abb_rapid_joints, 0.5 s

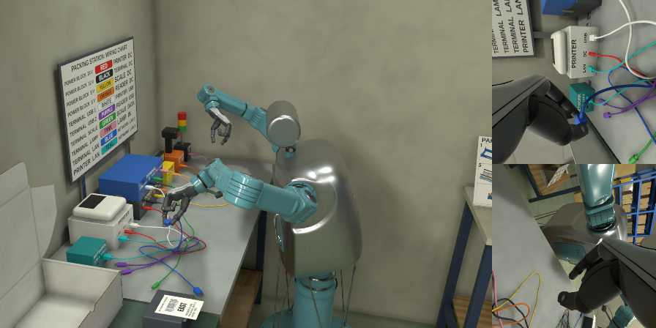R joints 124 71 -80 89 151 -115 -126, 426 -325 215, 20 54 -82, -94 35 0, 15, tips 15 26 124, 15 68 125, 6 44 74. L joints 149 45 -118 131 58 -86 47, 547 254 151, 28 65 -70, -92 40 0, 5, tips 15 -32 124, 16 -59 126, 7 -45 64. Torso joints 142. Base. Camera 304 1677 974, 0 -92 -40, -100 -2 4
T_ROB_R: MoveAbsJ [124.2,70.5,-80.3,89.1,150.6,-114.9,-126.1], vmax, fine, tool0;
T_ROB_R: g_MoveTo 14.8;
T_ROB_R: Set_thumb [15.4,25.9,124.0];
T_ROB_R: Set_index [15.3,67.6,125.4];
T_ROB_R: Set_middle [6.5,43.8,73.8];
T_ROB_L: MoveAbsJ [148.7,44.7,-118.1,130.9,58.5,-85.9,46.5], vmax, fine, tool0;
T_ROB_L: g_MoveTo 4.7;
T_ROB_L: Set_thumb [15.2,-32.2,124.1];
T_ROB_L: Set_index [15.6,-59.2,125.9];
T_ROB_L: Set_middle [6.6,-44.6,64.1];
Set_torso [141.7];
Set_base [0.0,0.0,0.0];

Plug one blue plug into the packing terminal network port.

T_ROB_R: g_MoveTo 15.1;
T_ROB_R: Set_thumb [15.4,26.0,124.0];
T_ROB_R: Set_index [15.1,67.0,125.0];
T_ROB_R: Set_middle [6.5,43.8,74.0];
T_ROB_L: MoveAbsJ [146.0,41.8,-115.1,128.5,55.8,-69.3,35.1], vmax, fine, tool0;
T_ROB_L: g_MoveTo 0.0;
T_ROB_L: Set_thumb [16.2,-40.6,122.1];
T_ROB_L: Set_index [16.6,-51.7,123.4];
T_ROB_L: Set_middle [6.6,-45.0,63.7];
Set_base [-0.1,-0.1,0.0];
